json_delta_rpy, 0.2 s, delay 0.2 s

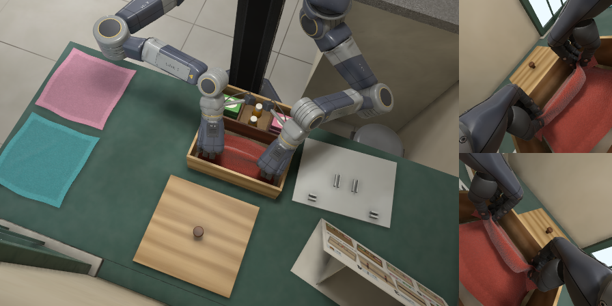R 499 45 92, 0 0 -100, 94 33 -1, 1, tips 16 34 124, 22 50 126, 4 48 126, -13 47 122, -27 49 109. L 500 201 92, 0 0 -100, -94 34 0, 0, tips 16 -30 123, 21 -46 124, 3 -44 124, -12 -45 120, -27 -49 109. Base. Camera 891 154 1130, -36 -6 -93, -33 94 7

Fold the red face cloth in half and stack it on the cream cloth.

{"right": {"position": {"x": -5.9, "y": 0.1, "z": -12.7}, "grip": 0.00}, "left": {"position": {"x": -5.8, "y": 0.0, "z": -13.4}}}
